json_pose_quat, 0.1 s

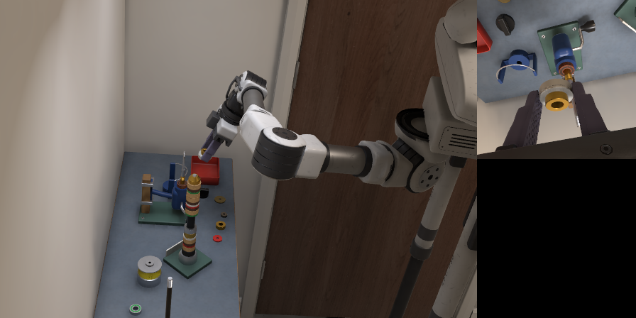R 733 -154 207, 42 8 -91, -18 98 1, 35. Camera 544 1287 1189, 6 -82 -56, -98 -14 10
{"arm": {"position": [0.733, -0.154, 0.207], "rotation": [0.216, -0.087, 0.972, 0.022], "gripper": 0.035}}

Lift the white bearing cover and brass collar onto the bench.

{"arm": {"position": [0.720, -0.159, 0.164], "rotation": [0.216, -0.088, 0.972, 0.022], "gripper": 0.025}}
